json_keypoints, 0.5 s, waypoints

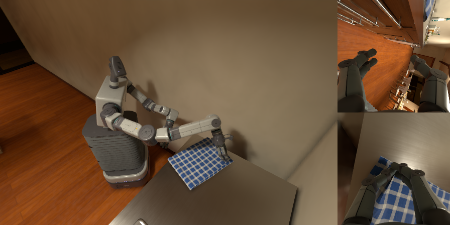R 815 -578 943, 26 -58 -78, -56 -74 36, 0, tips 0 -4 146, 12 2 146, -12 9 148. L 452 -388 885, -38 -78 -50, -22 -45 87, 74, tips 0 46 146, 12 -45 147, -12 -45 147. Camera 480 -1094 1747, 3 77 -63, 99 -8 -6
{"right": {"points": [784.0, -509.3, 1036.2, 820.5, -571.0, 939.4, 809.2, -585.8, 946.7], "thumb": [0.0, -4.4, 145.9], "index": [11.5, 1.8, 146.4], "middle": [-11.5, 8.6, 148.1]}, "left": {"points": [497.4, -294.8, 944.6, 442.2, -409.7, 925.4, 462.7, -367.2, 843.8], "thumb": [0.0, 46.2, 146.0], "index": [11.5, -45.2, 146.9], "middle": [-11.5, -45.2, 146.9]}}

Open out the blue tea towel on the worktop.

{"right": {"points": [707.2, -453.4, 1115.1, 743.4, -515.0, 1018.2, 732.1, -530.0, 1025.5], "thumb": [0.0, 8.2, 139.3], "index": [11.5, -5.9, 142.7], "middle": [-11.5, -5.2, 142.2]}, "left": {"points": [496.8, -294.5, 945.2, 441.5, -409.4, 926.1, 462.0, -366.9, 844.3], "thumb": [0.0, 46.5, 146.0], "index": [11.5, -45.6, 146.9], "middle": [-11.5, -45.6, 146.9]}}
